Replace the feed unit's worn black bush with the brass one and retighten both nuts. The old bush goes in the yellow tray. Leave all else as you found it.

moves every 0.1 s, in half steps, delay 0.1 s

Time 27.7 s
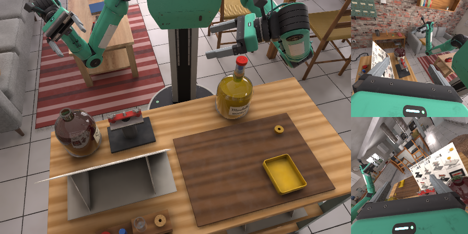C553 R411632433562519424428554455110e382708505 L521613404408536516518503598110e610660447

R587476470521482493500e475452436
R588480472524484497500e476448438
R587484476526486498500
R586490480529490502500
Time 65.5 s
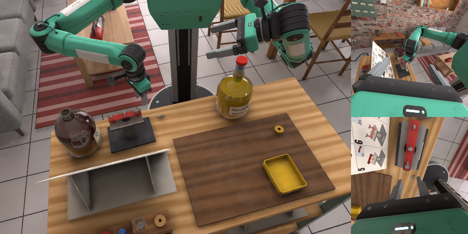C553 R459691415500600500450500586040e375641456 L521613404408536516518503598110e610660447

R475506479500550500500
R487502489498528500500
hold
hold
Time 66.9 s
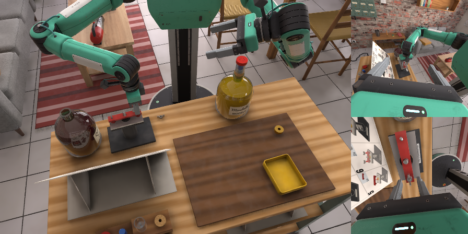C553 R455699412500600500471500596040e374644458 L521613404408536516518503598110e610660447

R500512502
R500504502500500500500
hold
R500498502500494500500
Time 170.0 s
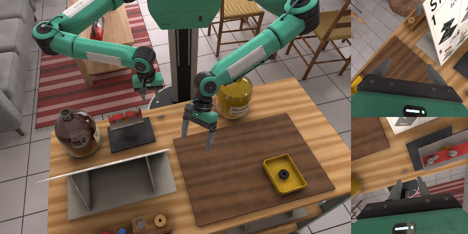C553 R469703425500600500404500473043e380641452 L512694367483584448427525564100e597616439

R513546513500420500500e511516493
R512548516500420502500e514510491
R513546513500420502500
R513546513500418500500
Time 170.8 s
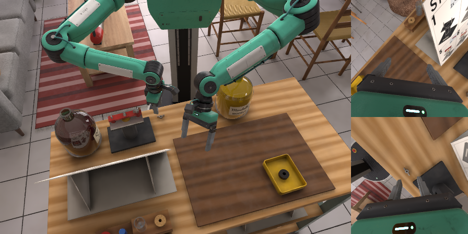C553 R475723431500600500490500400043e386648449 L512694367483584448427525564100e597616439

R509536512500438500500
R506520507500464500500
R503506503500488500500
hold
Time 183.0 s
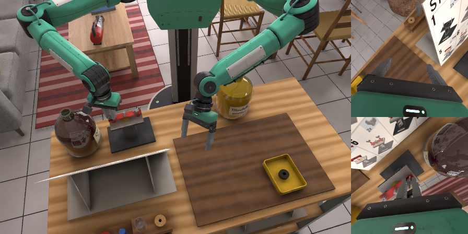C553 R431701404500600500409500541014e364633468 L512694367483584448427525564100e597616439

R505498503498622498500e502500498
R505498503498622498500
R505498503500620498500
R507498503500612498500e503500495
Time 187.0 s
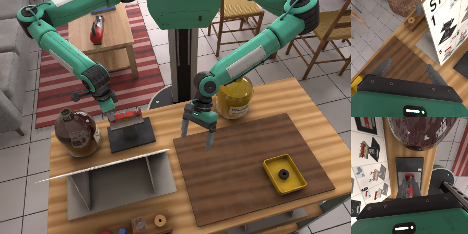C553 R430701404500600500475500597014e364633468 L512693367483584448427525564100e597616439

R505496503500522498500
R505496503500432500500e503494495
R502498502500388500500
R502498502500378500500
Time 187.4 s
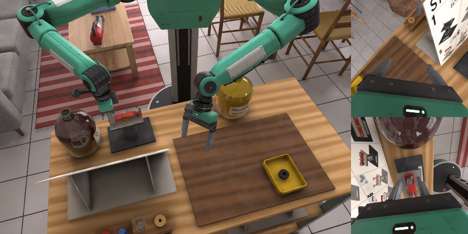C553 R431701404500600500451500587042e364633468 L512694367483584448427525564100e597616439

R500498502500378502500
R500498502500378502500
R502498502502378502500e505494493
R502498502502380500500
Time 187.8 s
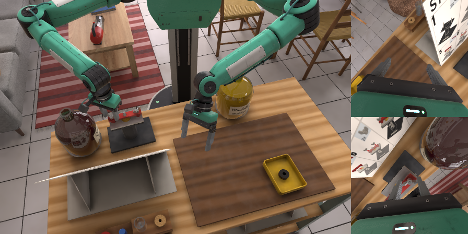C553 R431701404500600500401500515042e364633468 L512694367483584448427525564100e597616439

R502496502500380500500
R501498504500378500500
R501498504500378500500e503498495
R502498502500380500496
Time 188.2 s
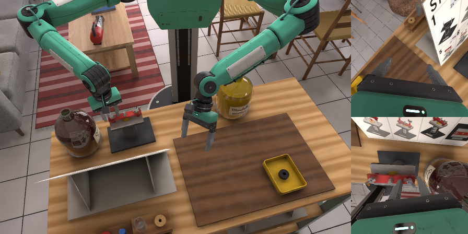C553 R431701404500600500426500433042e364632468 L512694367483584448427525564100e597616439

R502496502500378500500
R502498502500396502463
R502498502500478500500
R503498503500568500500e503498495
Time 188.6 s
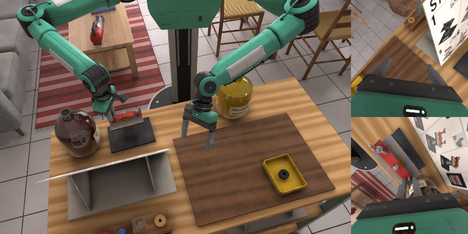C553 R431701404500600500477500403014e364633468 L512694367483584448427525564100e597616439

R502498502498612500500
R502498502498620500500
R502498502498622498500e503500495
R503498503498622498500
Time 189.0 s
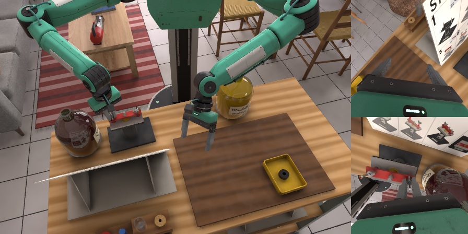C553 R431701404500600500411500454014e364632468 L512694367483584448427525564100e597616439

R503498503500622500500
R503498503500622500500
R503498503500622498500e503498495
R503498503498620498500
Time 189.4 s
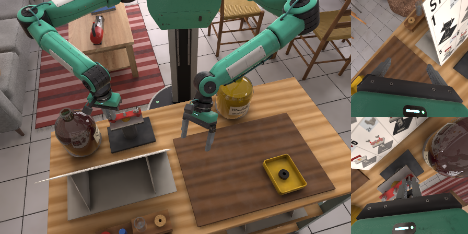C553 R431701404500600500409500541014e364633468 L512694367483584448427525564100e597616439

R503498503500620500500
R505498503500622500500
R505498503500622498500
R505498503500612498500e503498495
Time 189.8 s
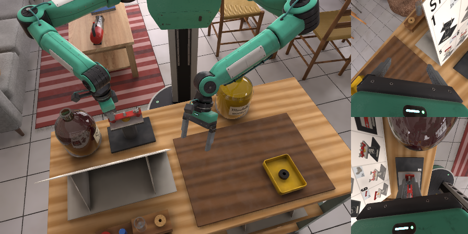C553 R430701404500600500475500597014e364634468 L512694367483584448427525564100e597616439

R505498503500570500500
R504498501500528500500
hold
hold
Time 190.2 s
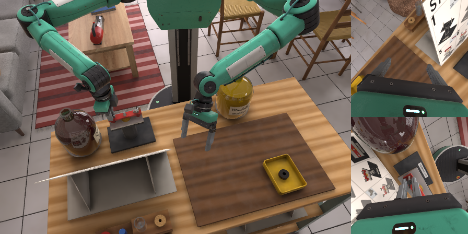C553 R430701404500600500507500600014e364633468 L512693367483584448427525564100e597616439

R504498501500448500528
R504498501500398500500
R503498503500380500500
R501498504500378500500
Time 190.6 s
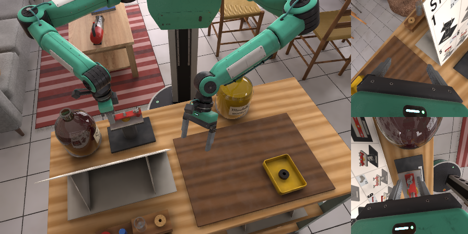C553 R431701404500600500451500587042e364633468 L512694367483584448427525564100e597616439

R500496502500378500500e503494495
R500496502500378500500
R502496502500378500500
R502500502500380502500
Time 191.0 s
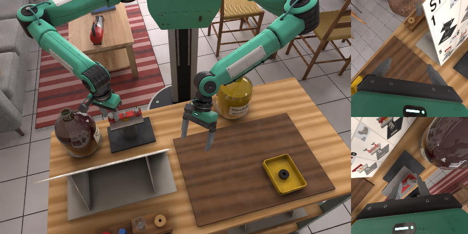C553 R431701404500600500401500515042e364633468 L512694367483584448427525564100e597616439

R502498502500380502500e503498495
R503498503500380500500
R503496503500378500500
R500498502500378500500e503498495
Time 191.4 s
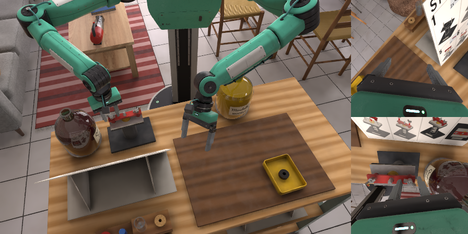C553 R431701404500600500426500433042e364633468 L512694367483584448427525564100e597616439

R500498502500378502500
R502498502500378502496
R502498502502380500500
R502498502502396500463
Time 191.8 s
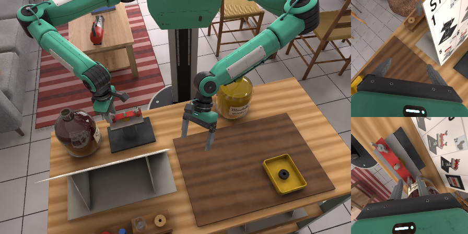C553 R431701404500600500507500400038e364633468 L512694367483584448427525564100e597616439

R500498502500478500500e503496495
R503498503498568500500
R502496502498612500500
R502496502500622500500
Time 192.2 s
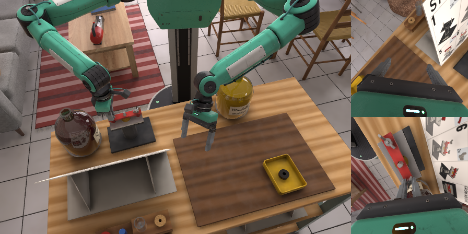C553 R431701404500600500482500402014e364632468 L512694367483584448427525564100e597616439

R502496502500624498500e503500495
R502496502498622500500
R502496502498622500500
R502496502498622500500e503500495
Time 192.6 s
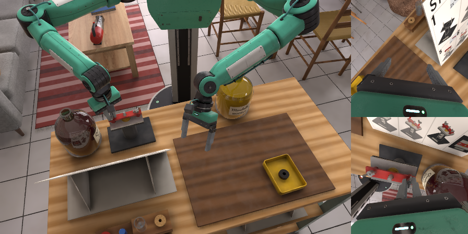C553 R431701404500600501411500454014e364633468 L512694367483584448427525564100e597616439

R502496502498622500500
R502496502498622500500
R502496502498622500500e502502498
R502496502498622500500
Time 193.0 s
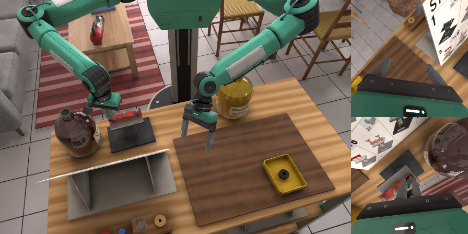C553 R431701404500600500409500541014e364633468 L512693367483584448427525564100e597616439

R502496502498620500500
R502496502498620500500e503500495
R502496502498622498500
R502496502500606498528
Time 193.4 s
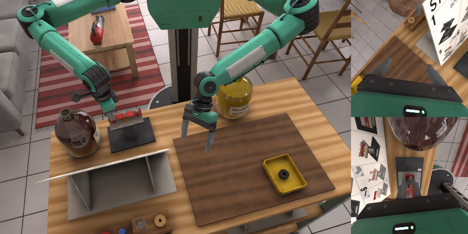C553 R431701404500600500474500597014e364633468 L512694367483584448427525564100e597616439

R502496502500524500500
R503498503500432500500e503494495
R503500503500388500500
R500498502500378500500
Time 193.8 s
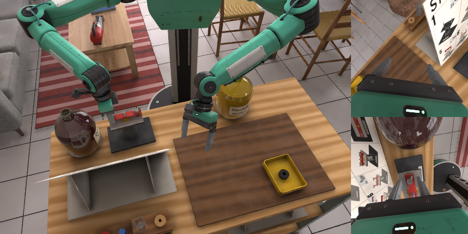C553 R431701404500600500451500587042e364633468 L512694367483584448427525564100e597616439

R500498502500378502500
R502498502500378502500
R503498503500378500500e503494495
R503498503500378500500
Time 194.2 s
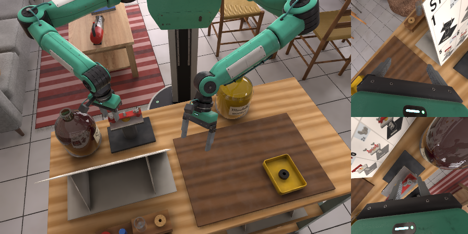C553 R431701404500600500401500516042e364633468 L512694367483584448427525564100e597616439

R500496502500378500500
R502498502500378502500
R502498502500380502500
R503498503500380500496e503496495
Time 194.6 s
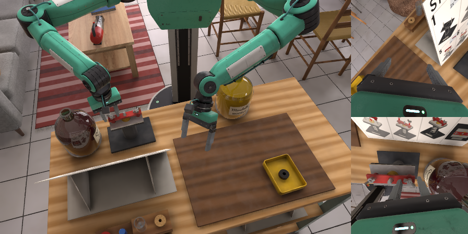C553 R431701404500600500426500432042e364633468 L512694367483584448427525564100e597616439

R500498502502378500500
R500496502500394500460
R503498503500478500462
R502498502500570500500
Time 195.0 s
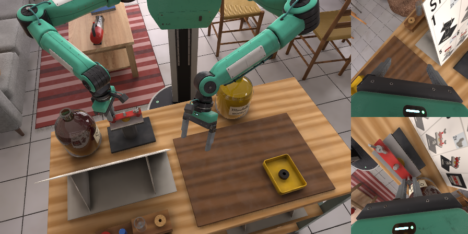C553 R431701404500600500477500403014e364633468 L512694367483584448427525564100e597616439

R502498502500612500500e505498493
R502498502498620500500
R502498502498622500500
R502498502498622500500
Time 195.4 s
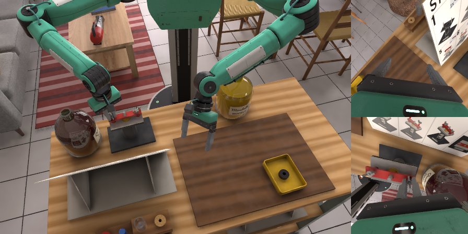C553 R431701404500600500411500454014e364633468 L512694367483584448427525564100e597616439

R502498502498622500500e503500495
R502498502498622498500
R502498502498622498500
R502498502500622500500e503500495
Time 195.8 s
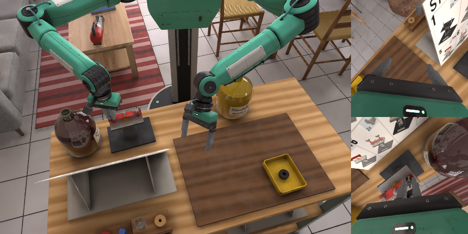C553 R431701404500600500409500540014e364633468 L512694367483584448427525564100e597616439

R502498502500622500500
R502498502498622500500
R502498502498622500500
R502498502498612498500e502500498
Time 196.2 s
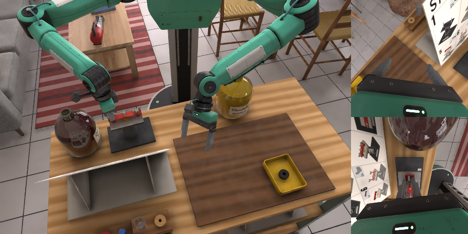C553 R431701404500600500475500597014e364634468 L512694367483584448427525564100e597616439

R502498502498572498500
hold
R502498502500504500500
hold
